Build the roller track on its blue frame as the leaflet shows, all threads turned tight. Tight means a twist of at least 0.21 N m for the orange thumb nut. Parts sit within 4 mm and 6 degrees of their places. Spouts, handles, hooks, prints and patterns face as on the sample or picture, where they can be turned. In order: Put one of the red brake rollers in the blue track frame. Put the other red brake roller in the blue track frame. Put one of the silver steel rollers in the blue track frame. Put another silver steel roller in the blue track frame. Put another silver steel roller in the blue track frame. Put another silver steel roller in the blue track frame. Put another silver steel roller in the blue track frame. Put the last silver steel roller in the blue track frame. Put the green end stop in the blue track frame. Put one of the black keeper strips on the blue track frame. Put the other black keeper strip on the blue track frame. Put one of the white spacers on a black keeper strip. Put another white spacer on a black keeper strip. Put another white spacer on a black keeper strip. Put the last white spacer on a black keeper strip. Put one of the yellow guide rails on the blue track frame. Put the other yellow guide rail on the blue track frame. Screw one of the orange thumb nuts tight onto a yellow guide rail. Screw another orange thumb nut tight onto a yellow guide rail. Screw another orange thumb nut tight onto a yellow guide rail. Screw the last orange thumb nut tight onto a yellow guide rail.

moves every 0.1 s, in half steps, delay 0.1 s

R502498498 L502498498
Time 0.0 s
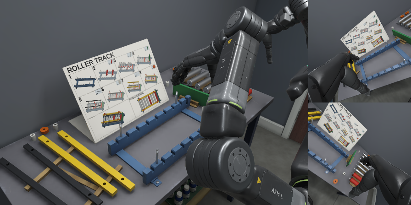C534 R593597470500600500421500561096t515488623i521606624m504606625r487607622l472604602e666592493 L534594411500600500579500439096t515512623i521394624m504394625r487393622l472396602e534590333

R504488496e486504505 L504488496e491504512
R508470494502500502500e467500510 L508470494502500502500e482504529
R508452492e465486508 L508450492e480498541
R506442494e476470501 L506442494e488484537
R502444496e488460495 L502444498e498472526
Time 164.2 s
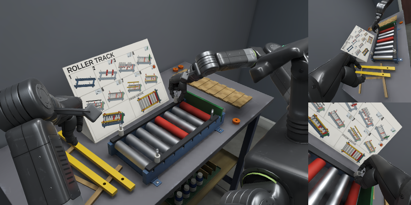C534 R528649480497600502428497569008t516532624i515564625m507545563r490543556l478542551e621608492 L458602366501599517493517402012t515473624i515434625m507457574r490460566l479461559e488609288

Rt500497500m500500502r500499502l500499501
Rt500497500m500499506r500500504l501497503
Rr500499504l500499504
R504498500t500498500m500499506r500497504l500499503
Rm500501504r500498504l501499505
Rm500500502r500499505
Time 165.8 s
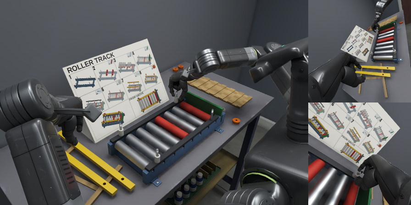C534 R528645480497600502428497569012t515528624i516566625m506543575r490540566l479540560e621606491 L458602366501599517493517402012t515473624i515434625m507457574r490460566l479461559e488609288

R516438501500494500500e516472495
R540450504500486500500
R576468508500476500500i499501500
R601490512500466498500
R607502512500462498500
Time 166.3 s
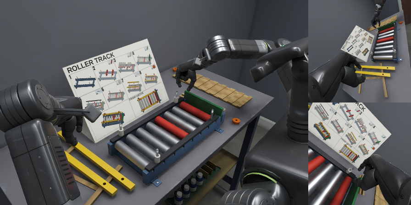C534 R540636481497600502419497558015t515526624i515568625m506543575r490540566l479540560e635605492 L458602366501599517493517402012t515473624i515434625m507457574r490460566l479461559e488609288

R602510510498460498500
R598512508498460498500
R596516508498460498500
R594522510500460498500 L502498500
R592534509498460498500
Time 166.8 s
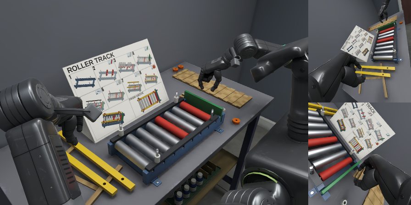C534 R561639483498600501405498532015t515526624i515568625m506543575r490540566l479540560e657613489 L458602366501599517493517402012t515473624i515434625m507457574r490460566l479461559e488609288

R592546509498460498500
R580558509498462498500
R562570506500466498500
R538566504500476498500
R518550501500486498500
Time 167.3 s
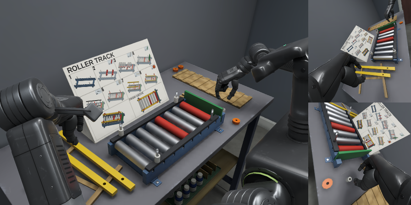C534 R579652484500600500400500502015t515526624i515568625m506543575r490540566l479540560e678622480 L459602366501599517493517402012t515473624i515434625m507457574r490460566l479461559e488608288

R506528500
R502512498
hold
hold
hold
hold
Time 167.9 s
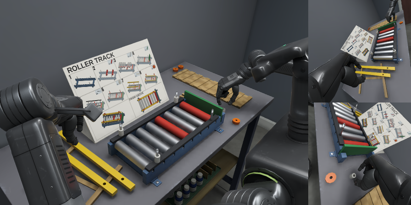C534 R581658485500600500400500498015t515526624i515568625m506543575r490540566l479540560e681623479 L459602366501599517493517402012t515473624i515434625m507457574r490460566l479461559e488608288

hold
R500498500
hold
R500498500
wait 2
R502506498
R502516498
R502530498
R500536498
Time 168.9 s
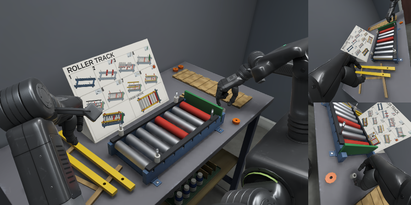C534 R581661485500600500400500498015t515526624i515568625m506543575r490540566l479540560e681624479 L458602366501599517493517402012t515473624i515434625m507457574r490460566l479461559e488608288

R500532498
R502522500t500501500i500498500
R502512500t500503500i500496500
R502506500
R500502498t500503500i500496500
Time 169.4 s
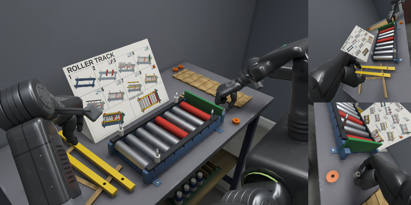C534 R580666485500600500400500498012t515528624i515566625m506543575r490540566l479540560e681624478 L459602366501599517493517402012t515473624i515434625m507457574r490460566l479461559e488608288

R502502498t500503500i500496500
Ri501496500
Rt500503500i501496500
R500498500i500496500
Rt500499500i500499500
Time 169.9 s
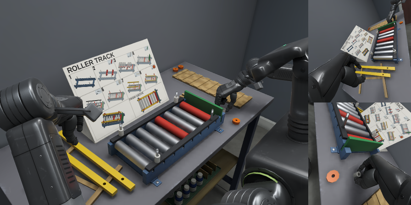C534 R581667485500600500400500498006t515531624i516560626m506543575r490540566l479540560e681625478 L459602366501599517493517402012t515473624i515434625m507457574r490460566l479461559e488608288

Rt500504499i500495498m500501498r500500499l500500499
R502494500t501510497i502491496m500500497r500500497l500500497
R502488498t501513496i502489496m500500497
R502472498i501491497m500500497r500500497l501500497
R500452498i501490497m500500497r500500497
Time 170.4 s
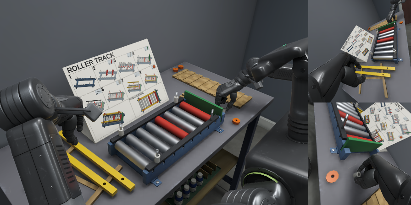C534 R580666485500600500400500498004t515532624i516559625m506543572r490540563l479540557e681624478 L458602366501599517493517402012t515473624i515434625m507457574r490460566l479461559e488608288

R496426492t501511497m500500497l501501498
R491406481m500500497r500500497l500500498
R482398467e469474520 Le500500502
R471402452m500500497r500501497l500500498
R462416438500500500500
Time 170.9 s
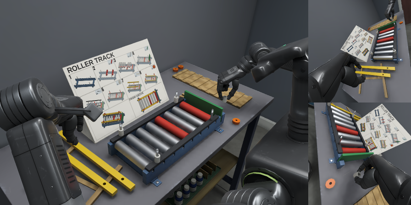C534 R578647480500600500400500498004t515532623i516559625m506544568r490540559l479540554e677622481 L459602366501599517493517402012t515473624i515434625m507457574r490460566l479461559e488608288

R454432423m500500497l500501498
R449444413
R447456409m500501497r499501499l500501499e422452523
R447466411e419450519
R453478417e423454513
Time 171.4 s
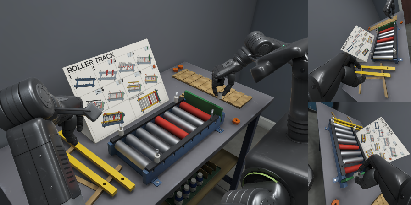C534 R564632459500600500400500498005t515532623i516559625m506545563r490542557l478541551e657609489 L458602366501599517493517402012t515473624i515434625m507457574r490460566l479461559e488609288

R462492434t502511497r500501499l500501499e435466508
R478504459
R491512479
hold
hold
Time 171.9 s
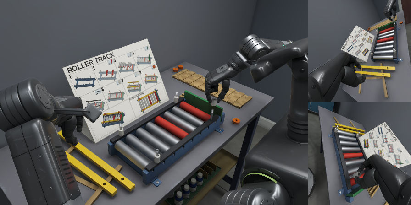C534 R559632450500600500400500498005t515532623i516559625m506545563r490542556l478542551e648605490 L458602366501599517493517402012t515473624i515434625m507457574r490460566l479461559e488609288

hold
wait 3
R504498502
hold
hold
hold
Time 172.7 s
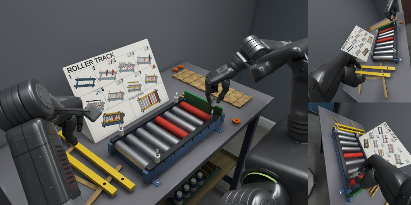C534 R559632450500600500400500498005t515532623i516559625m506545563r490542556l478542551e648605490 L458602366501599517493517402012t515473624i515434625m507457574r490460566l479461559e488609288

R504502498500500502500
R506506496
R506514494500500502500
R506516494500500502500
R504516498
R500512502
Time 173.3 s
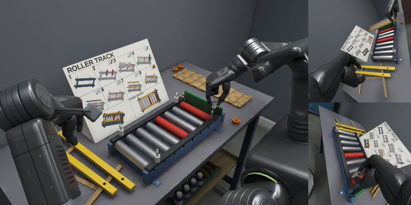C534 R559635449499600500400499498005t515532623i516559625m506545563r490542556l478542551e650607490 L458602366501599517493517402012t515473624i515434625m507457574r490460566l479461559e488609288

R498510504
R498510502
R502518502
R504528500
R504546498
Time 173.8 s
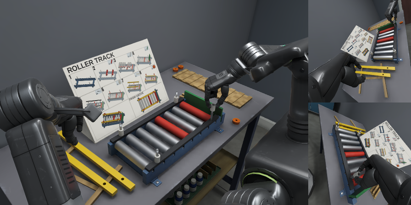C534 R559639450499600500400499498005t515532623i516559625m506545563r490542556l478542551e650609491 L458602366501599517493517402012t515473624i515434625m507457574r490460566l479461559e488609288

R504556498
R502548500
R502532500t501508498i501492497
Rt500503499i500497499
Rt500499500i500501500
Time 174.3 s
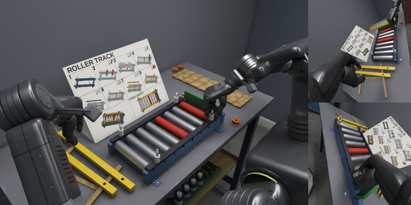C534 R559649450499600500400499498005t515532624i516559625m506545563r490542556l478542551e651613491 L458602366501599517493517402012t515473624i515434625m507457574r490460566l479461559e488609288

Rt500499500i500501500
Rt500498500i500502500
Rt500498500i500502500
Rt501498500i500502500
Rt500499500i499504500m500499503r500499502l500499502
R504492500m500500504r500499504l500499503 L500502504t500503500i500497500
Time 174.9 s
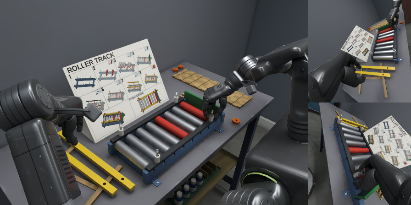C534 R559649449499600500400499498010t515529624i516563625m506545563r490542556l478542551e651613491 L458602366501599517493517402012t515473624i515434625m507457574r490460566l479461559e488609288

R504484500t500499500m500498505r500497505l501498506 L497510510500502502500
R502470500i500501500m500499506r500499506l500499503 L491528523500508504500
R502454500m500500504e496474496 L482548539498514508500
R506438506500500502500t500499501m500501504r500501503l500500502 L473568554497520510500
R513426519m500501503r500500502 L468580562497526514500
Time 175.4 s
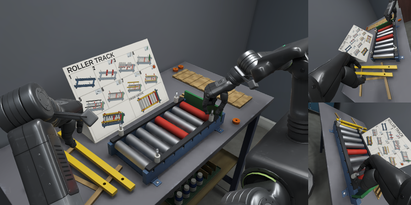C534 R559641450498600500400498498012t515528624i515566625m506543571r490540564l478540556e651609491 L455611373498599516485515402016t515476624i515431625m507457574r490460566l479461559e486609291

R526422540500498504500r500500502 L468586566497530516500
R538420564500496506500m500500502l500500501 L468588568497532516500e477498547
R549424583500496508500r500500501l500500501 L468588570497532516500
R555430593499496510500 L468586568497532518500
R557434593499494510500m500500501 L468588566497530518500
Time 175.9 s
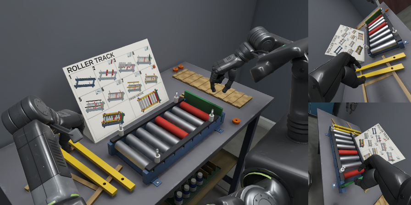C534 R566625463494600499400494496013t515527625i515566625m506544574r490540566l478540558e660610488 L447630387491599514461510408016t515476624i515431625m507457574r490460566l479461559e482610299

R556436595499494510500 L468590564497530518500
R556438595500494508500l501499501 L468588560497526516500
R556438595500496508500 L473584552497522514500e482514561
R555440591502496508500e515496491 L480568539497516510500
R551444585502496508500 L489548521
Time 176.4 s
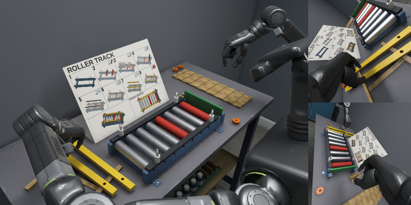C534 R579610486486599498401486491013t515527625i515566625m507543574r490540566l479539559e670614484 L439652402482597514441501419016t515476624i515431625m507457574r490460566l479461559e476614315

R544452571 L496528508
R529468548500498502500 L500512500
R515482525
R505490510
R504496502
